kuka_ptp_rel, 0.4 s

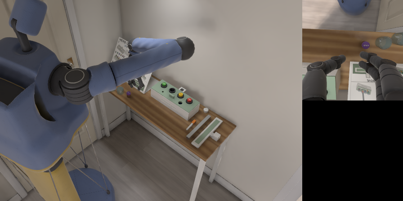R joints 95 37 -117 114 -67 -6 90, 662 -175 124, 1 0 -100, 27 96 0, 38, tips 0 -31 176, 15 30 178, -15 29 178. Torso joints 828. Base. Camera -535 -935 1441, 61 32 -72, 47 -88 0

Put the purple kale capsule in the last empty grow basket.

PTP_REL {A1 -2.17, A2 -5.17, A3 -0.27, A4 -1.17, A5 1.17, A6 -1.71, A7 3.93}
GRIP(38.8)
SET_torso({t1 -8.8})
